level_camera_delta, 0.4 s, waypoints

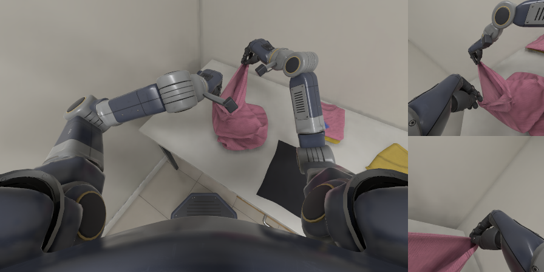R 174 346 565, -26 81 52, -36 -58 73, 0, tips 13 43 125, 21 49 125, 6 52 126, -12 47 122, -28 49 109. L 38 347 360, 14 94 30, -40 34 -85, 0, tips 14 -61 119, 23 -50 126, 5 -41 122, -12 -47 122, -28 -49 109. Base. Head 0 60. Camera 1409, 0 87 50, 100 0 0

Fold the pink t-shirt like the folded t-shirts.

R570500463499508500500t507537480i498481490m498487493l500501500 L555500473501508499500t504480487i496519491m500504498l500500500 B519521541 E500499
